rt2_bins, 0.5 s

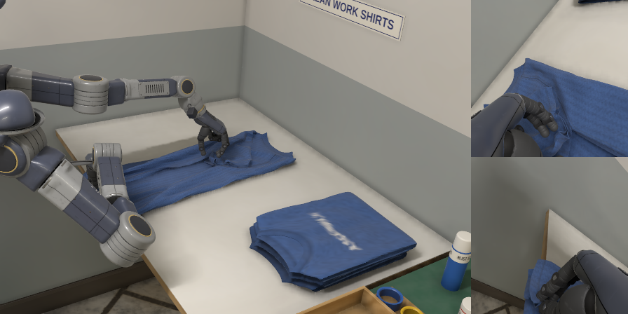R 339 68 821, 5 24 -97, 19 95 24, 0, tips 14 40 125, 24 49 125, 6 50 125, -10 43 56, -22 42 51. L 713 40 852, -6 3 -100, -92 39 7, 32, tips 15 -23 124, 24 -70 126, 6 -70 126, -10 -40 66, -21 -40 60. Base. Camera -120 -1306 1692, 50 73 -47, 84 -54 7

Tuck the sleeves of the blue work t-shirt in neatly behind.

0 128 128 128 128 128 128 254 128 128 128 128 128 128 128 128 128 128 128 128 128 128 128 136 129 126 133 140 132 171 128 128 128 128 128 128 128 128 128 128 128 128 128 128 128 128 128 128
